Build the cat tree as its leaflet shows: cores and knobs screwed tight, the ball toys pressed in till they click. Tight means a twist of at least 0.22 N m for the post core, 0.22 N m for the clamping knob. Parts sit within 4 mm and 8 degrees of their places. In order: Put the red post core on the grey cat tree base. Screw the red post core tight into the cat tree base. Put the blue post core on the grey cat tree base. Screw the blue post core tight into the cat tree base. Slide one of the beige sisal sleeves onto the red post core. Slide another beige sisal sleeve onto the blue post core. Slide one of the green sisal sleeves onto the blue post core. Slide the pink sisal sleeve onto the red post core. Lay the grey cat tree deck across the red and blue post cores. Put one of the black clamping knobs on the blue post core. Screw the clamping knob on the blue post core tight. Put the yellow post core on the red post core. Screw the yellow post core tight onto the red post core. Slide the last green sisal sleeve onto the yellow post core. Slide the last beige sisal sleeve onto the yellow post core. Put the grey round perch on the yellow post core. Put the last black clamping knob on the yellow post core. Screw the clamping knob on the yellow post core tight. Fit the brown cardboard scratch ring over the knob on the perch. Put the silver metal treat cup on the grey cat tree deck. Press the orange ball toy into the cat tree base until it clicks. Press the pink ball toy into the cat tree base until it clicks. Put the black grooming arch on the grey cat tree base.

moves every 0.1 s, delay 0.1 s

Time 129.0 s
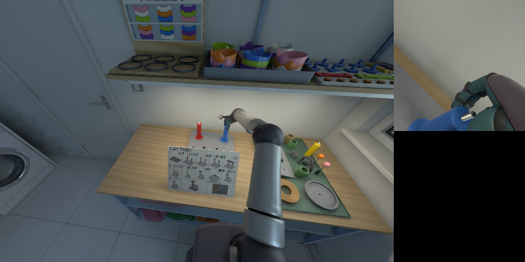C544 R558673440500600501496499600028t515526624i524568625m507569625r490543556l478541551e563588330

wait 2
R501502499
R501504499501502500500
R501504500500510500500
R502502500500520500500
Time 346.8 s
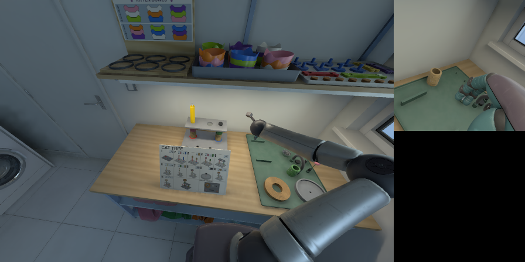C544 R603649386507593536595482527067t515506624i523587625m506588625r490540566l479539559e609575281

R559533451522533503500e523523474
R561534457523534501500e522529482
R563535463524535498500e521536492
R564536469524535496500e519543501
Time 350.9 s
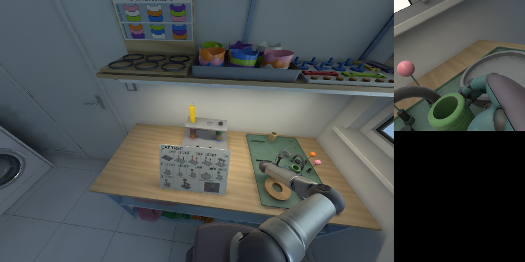C544 R663704364574545550558494419050t515516624i523581625m506580625r490540565l479539559e617631292

Rt503532491i499482497m499484496r500500497l501501497
Rt503533490i499479496m499482495r500500497
Rt503530491r500500497l500500498
Rt502526493i499483497m500485496r500500497l500500498
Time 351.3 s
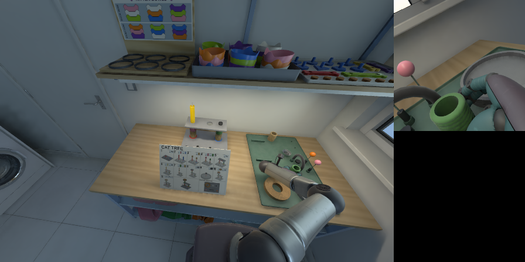C544 R663704364574545550558494419043t515520624i524578625m506577624r490540561l479540555e617631292

Rt502521495i499488498m500490498r500500497l500500498
Rt501515497i499491499m500494499l500501498
Rt501510498i499494499m500496499r500501498l500501498
R499497499i499493499m500495499
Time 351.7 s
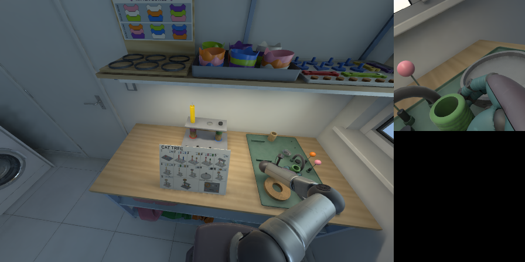C544 R663704364574545550558494419044t514519624i524578625m506577625r490540558l479540553e617631292

R497489500t502520496i499488499m500490498r500501499l500501499
R494476500t503531491i499483497m500485496r499501499e504488494
R490458501501499500500t504532491l500501499
R485442501t504535490i498481496m499483495r500501499
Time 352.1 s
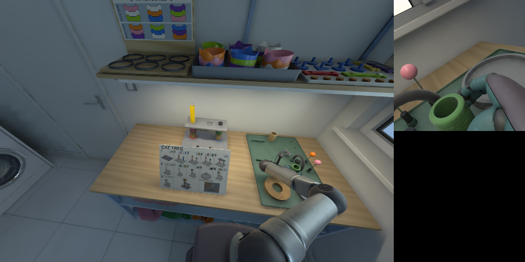C544 R662699364574545550558494419043t514519624i524577625m507576625r490541557l478542552e618628291

R477432504501495499500t504534490r500501499
R468429508501491499500t504532491i498482497m499485496
R459432513501484499500t504529492i499484497m500487496r500501499
R451438517502478499500t503526493i499486497m500489497e501453485
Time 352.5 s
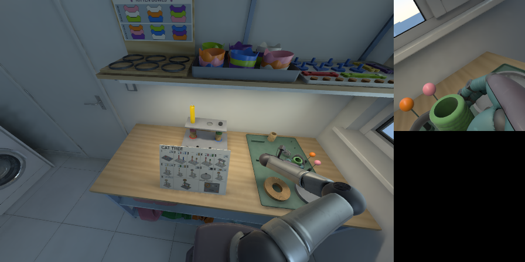C544 R654679366570544556565494424042t514519624i523576625m506576625r490542556l478542551e619613287

R444446522503472500500t503523495i499488498m500490498e500458483
R439453525504468500500t503521495i499489498m499491498e499462483
R437457527504466499500t503520496e497464485
R436458528504466499500t502519496i499490498m500491498e496466486
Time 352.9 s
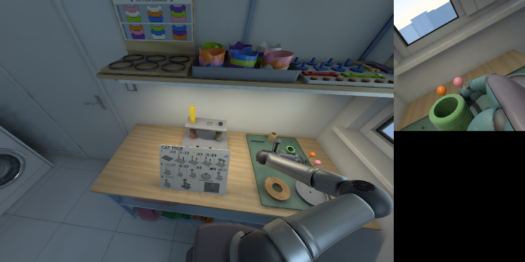C544 R635663375549542576585497447043t515518624i524577625m506576625r490543556l478542551e619600282

R436459528504465499500t502520496i499489498e496468484
R436459529504465500500t502523495i499488498m500490497e495471485
R437459529504465500500t502525494i499487498m499489497e495473485
R437459530504465499500t503527494i499486498m499488497e495476486
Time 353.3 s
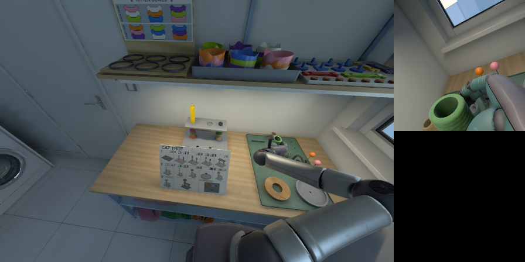C544 R615650385518538591598498482044t515518624i524577625m506576625r490543556l478542551e618591278

R437459530504465499500e495478487
R437460531504465499500e495482490
R436460532503465500500t502526494e495486494
R436462534503466500500t502525494m500489497
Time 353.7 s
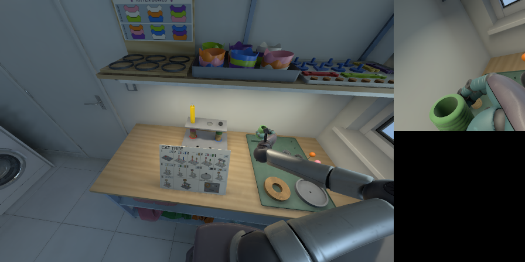C544 R594638395484535592598497519043t515519625i524577626m506576625r490543556l478542551e616584275

R436464536503467500500
R436467538504467500500t502523494i499487497
R435470540504468501500i499487498
R435473542503469501500t502523495m500490498
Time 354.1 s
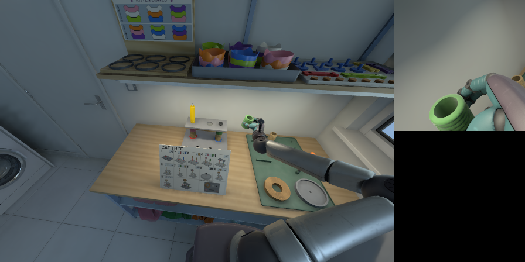C544 R573628407452532582586496552043t515518624i524577625m506576625r490543556l478542551e614583278

R434476544502470502500t503524494m500490497
R434479546502471502500
R434482548502472502500
R434485549502474502500
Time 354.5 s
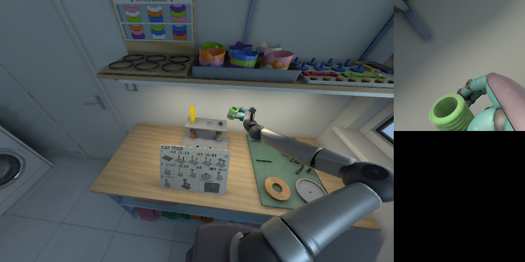C544 R554622418431530566568496573043t515519624i524577626m507576625r490543556l478542551e611585287

R433487550502474502500
R433489551501475503500
R432490551501475503500
R432490549501477503500
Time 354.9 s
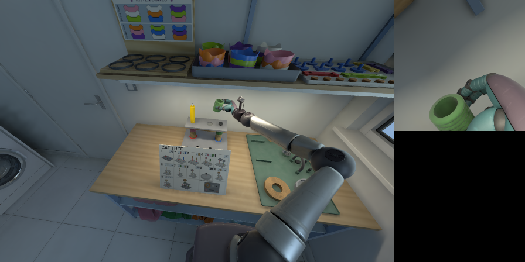C544 R530617435413527541542496591043t515519624i524577626m507576625r490543556l478542551e600592309

R432492543501481502500
R433494537501485501500
R434496528501490501500
R437497521
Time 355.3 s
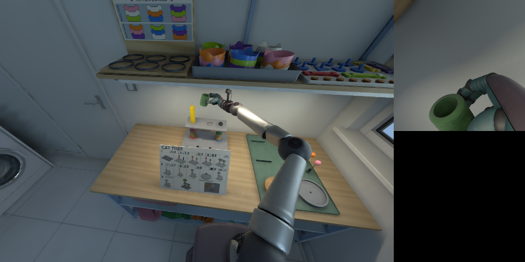C544 R509615447406525524523495597043t515519624i524577626m507576625r490543556l478542551e583598325

R446499514
R458499509
R474498505
hold
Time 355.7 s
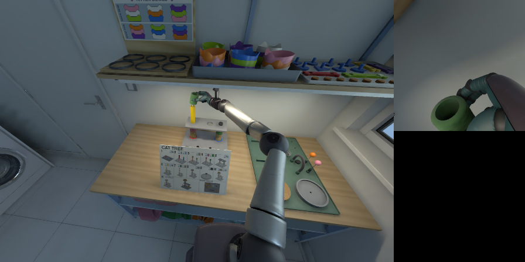C544 R494615451406525522521495598043t516519624i524577626m507577625r490543556l478542551e571599331

hold
hold
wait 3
R502499498
hold
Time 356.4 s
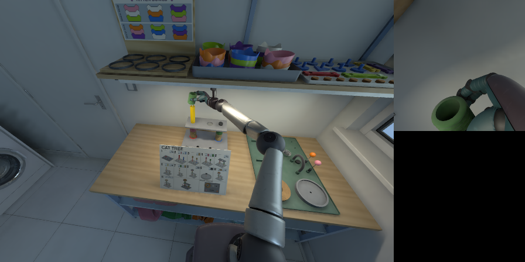C544 R492615451406525522522495597043t516519624i524577626m507577625r490543556l478542551e570599331

hold
R502499498
hold
R501499498
hold
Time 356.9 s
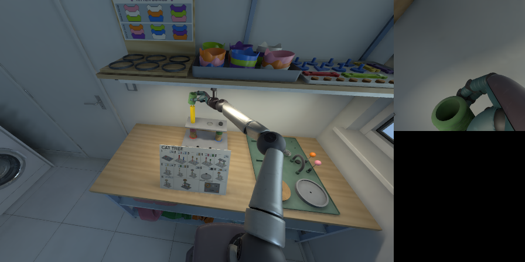C544 R493615451406525522522495597043t516519624i524577626m507577625r490543556l478542551e571599331

hold
R499502499497499493500
R497505499494499486500
R497507499493500482500
R498510499493501483500
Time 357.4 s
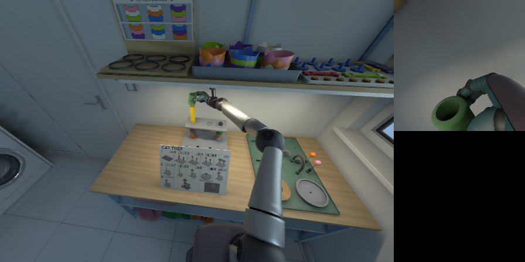C544 R492617451409535520520497598043t516519624i524577626m507577625r490543556l478542551e566592331

R500513499495501488500
R501515499
R501512498
hold
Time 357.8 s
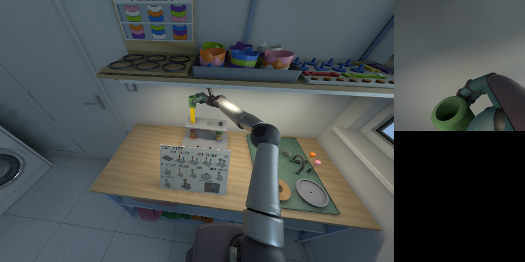C544 R492621451413545519521500598043t516519624i524577626m507577625r490543556l478542551e561588331

R501505498t501523495
hold
hold
R500501498t499522495
R500498498
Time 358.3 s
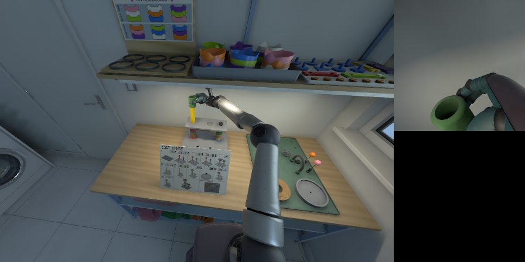C544 R492621452413545519521499598043t517519624i524577626m507577625r490543556l478542551e561589331

R500495498
R501490498t501525494
R501491498t502527493i498486497m499487497
Rt503530492i498485497m499486497
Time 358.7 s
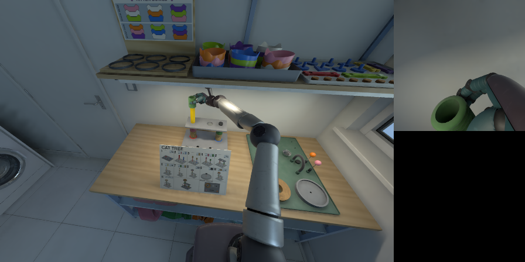C544 R492620451413546519521500598046t515517625i524577626m507578625r490543556l478542551e561587330

Rt503532491i498484496m499485496
Rt503535490i499482496m499483495
hold
Rt504537489i499481496
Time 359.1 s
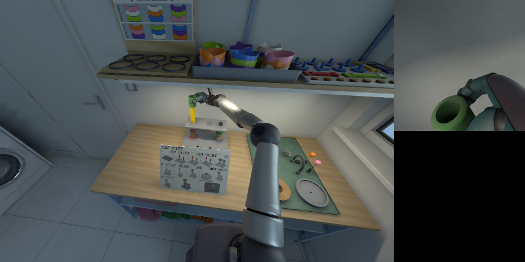C544 R492620451413546519521500598047t515516625i524578625m506578625r490543556l478542551e560587330

Rt504536489i498482496
R501499499t503535490i498482497m499484496
R502500500
R502500500500500499500
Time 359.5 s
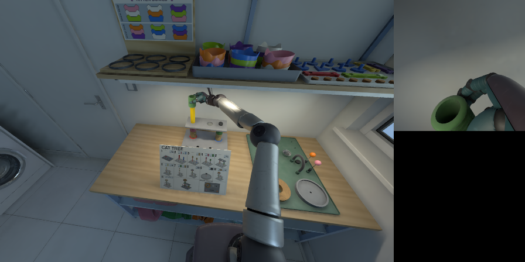C544 R492620451413546519521500598048t515515625i523578625m506578626r490543556l478542551e560587330

R501500500t503534491i499482497m500484496
hold
R500500499
R501504498
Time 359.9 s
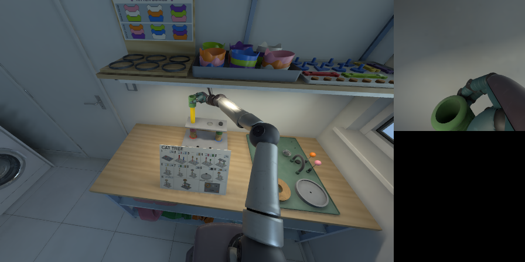C544 R492620452413546519521500598048t515516625i523578626m506578626r490543556l478542551e560587331

R501508498t502533491i499483497
R501508498
hold
hold
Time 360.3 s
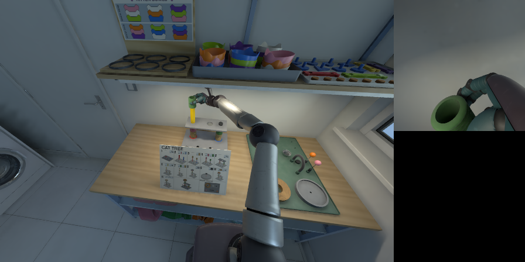C544 R492622452414547519521500598048t515516625i524578626m506578626r490543556l478542551e560589331

hold
hold
R501508499
R501518499
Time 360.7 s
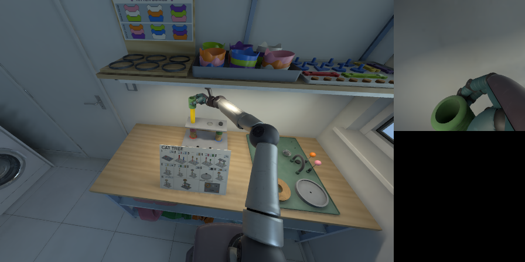C544 R492623452413546519521500598048t515516625i524578626m506578626r490543556l478542551e560589331

R501532499
R501542499
R501549499
R501552499
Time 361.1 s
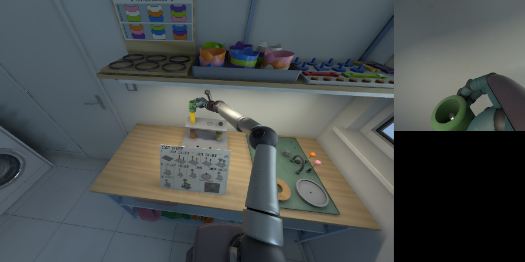C544 R492632452414547519521500598048t515515625i524578626m506578626r490543556l478542551e562593332

R500553499
R500551499
R500545499
R500536499
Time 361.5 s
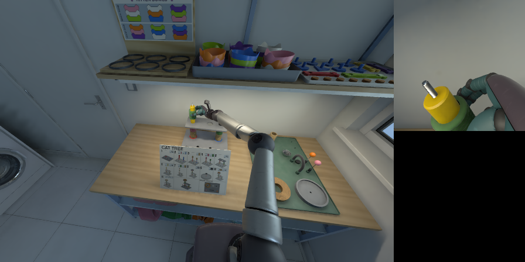C544 R492650452413546519521500598048t515515625i524578626m506578626r490543556l478542551e564607335

R500526499
R500518499t502525495i499488498m500489497
Rt501509499i500496499m500496499
R501505499t500499500i500501500m500501500
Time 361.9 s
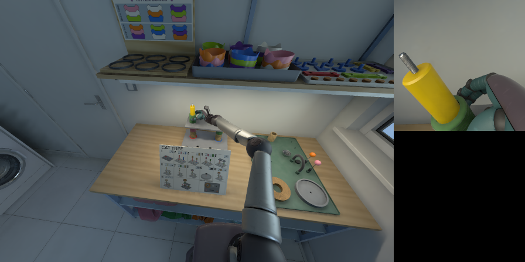C544 R492658452413546519521500598049t515515625i524578625m507579626r490543556l478542551e565612336

Rt500497500i500503500m500503500
Rt499496500i500505500m500505500
Rt499490499i500510500m500511500r500498504l501498502
Rt500493500i500506500m500506500r500499504l500499503
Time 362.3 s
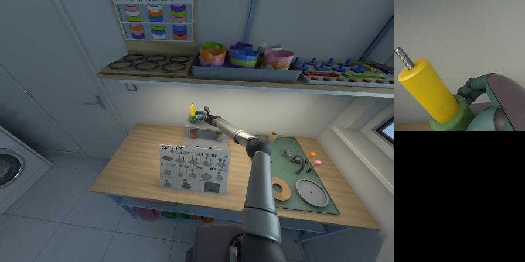C544 R492658452413546519521500598061t515509625i524585626m507585626r490542557l478541551e565613336

Rt500497500r500498507l500498506
Rt500501500i500499500l500499504
Rr500500504
Rr500500502l501500502
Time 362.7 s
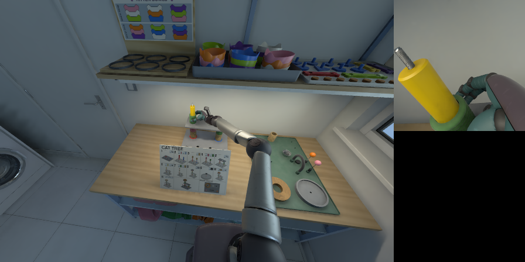C544 R492658452413546519521500598067t515506624i524587626m507588626r490541564l478539557e565613336

Rt500501500r500500502
Rr500500502l500500502
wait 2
R500488499
R500476499
R500459499
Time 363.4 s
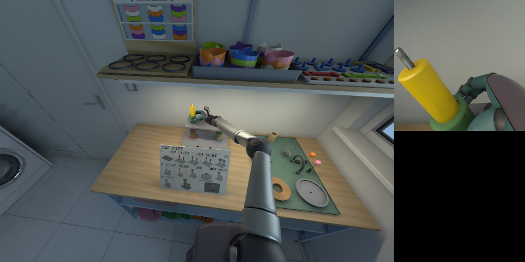C544 R492657452413546519521500598066t515507624i524587626m507588626r490541566l478539559e565611335

R501450498t500499500i500501500
R501452498
R501462498
R500477498
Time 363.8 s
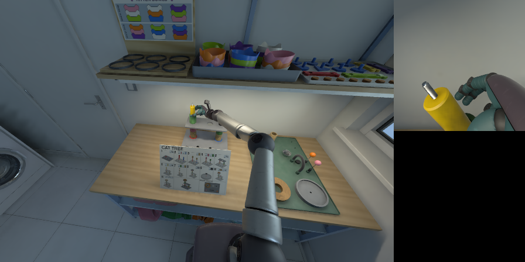C544 R492643452413546519521500598067t515506624i524588626m507588626r490541566l478539559e563600334

hold
hold
hold
hold
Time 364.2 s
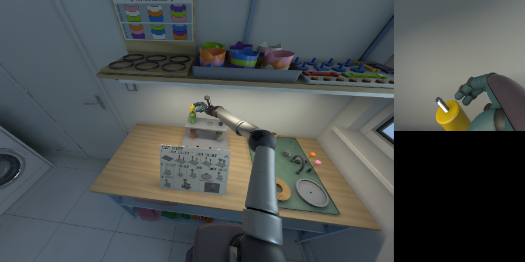C544 R492639452413546519521500598067t515506624i524588626m507588626r490541566l478539559e563598333

hold
B500494500
B500483500
B500470500
B500458500
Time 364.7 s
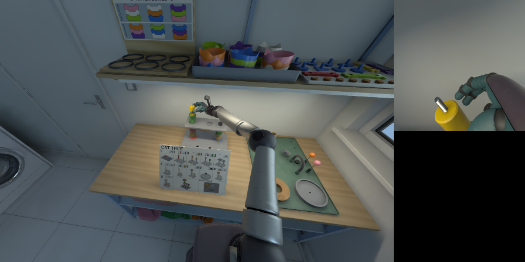C544 R493639451414547519521500598067t515506624i524588626m507588626r490541566l478539559e567598333

B501448500
B501441500
R501499499 B501436500
B500433500
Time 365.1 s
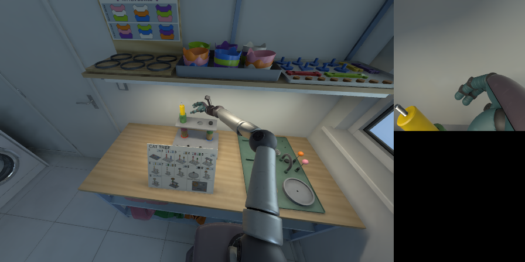C544 R493639452413546519521500598067t515506624i524588626m507588626r490541566l478539559e567598333

B500433500
B500435500
B501440500
B501447500
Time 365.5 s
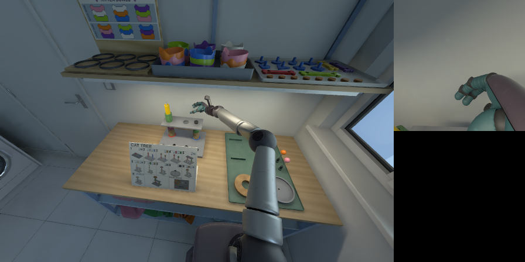C544 R492639452413546519521500598067t515506624i524588626m507588626r490541566l478539559e566598333

B501457500
B500468500
B500479500
hold
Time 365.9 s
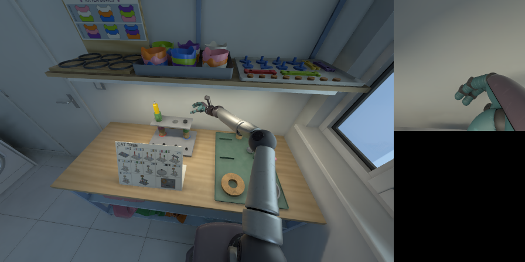C544 R492639452413546519521500598067t515506624i524588626m507588626r490541566l478539559e563598333

hold
hold
hold
hold
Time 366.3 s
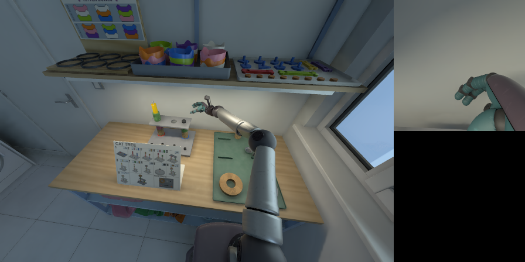C544 R492639452413546519521500598067t515506624i524588626m507588626r490541566l478539559e563598333

hold
R501489498
R503477498500501500500
R512462498500504500500
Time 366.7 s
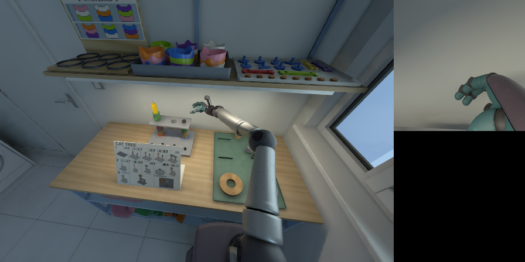C544 R492638452413546519521500598067t515506624i524588626m507588626r490541566l478539559e563597333

R526455497500509500500
R545460496501516500500
R562472495501523499500
R574486495501527499500
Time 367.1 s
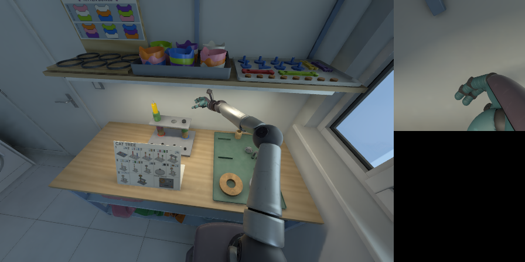C544 R500626451416546528531499595067t515506624i524588626m507588626r490541566l478539559e565583327

R579495495501529499500
R580500495502530499500
R580502495502530499500
R580503496502530499500
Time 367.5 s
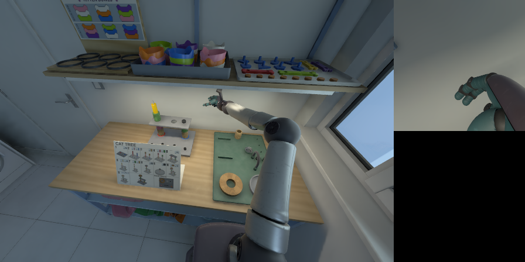C544 R524624451429547553559498581067t515506624i524588626m507588626r490541566l478539559e565571320

R580504496501530499500
R579507496501530499500
R578511496501530499500
R575519497502530499500
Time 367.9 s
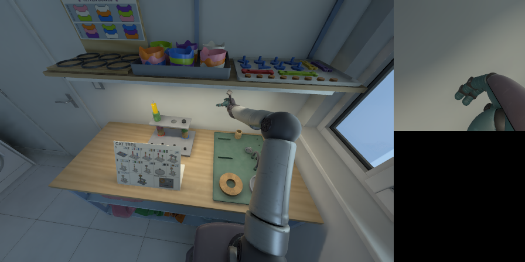C544 R550626451449546573581496558067t515506624i524588626m507588626r490541566l478539559e555565318

R572526497502528499500
R564535498501526499500
R556541498501522499500
R545546498500518499500
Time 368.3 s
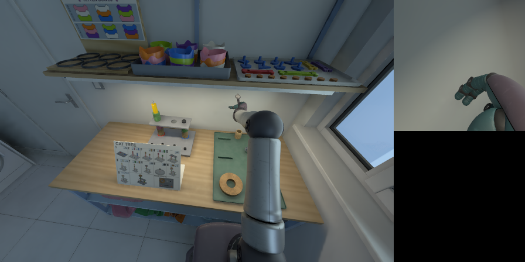C544 R573634451473545585595495532067t515506624i524588626m507588626r490541566l478539559e547571324

R537550499500515499500
R529553499500512499500
R523555499501510499500
R518557498501508500500
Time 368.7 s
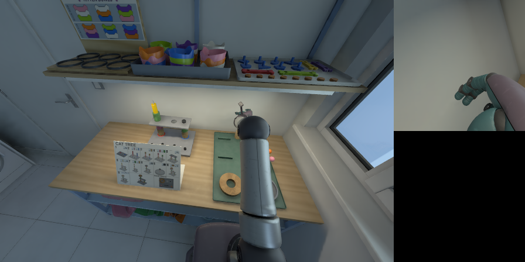C544 R585650451488545588598494517067t515506624i524588626m507588626r490541566l478539559e546582330

R514558498501506500500
R510559498
R506560498500502500500
R503560498
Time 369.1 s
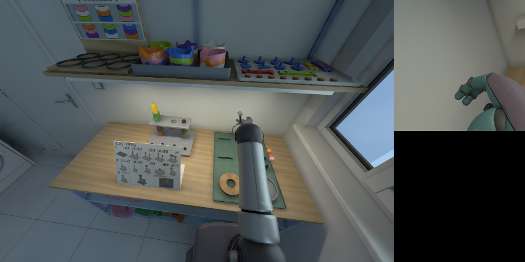C544 R590668451493545589599494510067t515506624i524588626m507588626r490541566l478539559e548596335

R501558498
R501549498
R501538498
R501523499
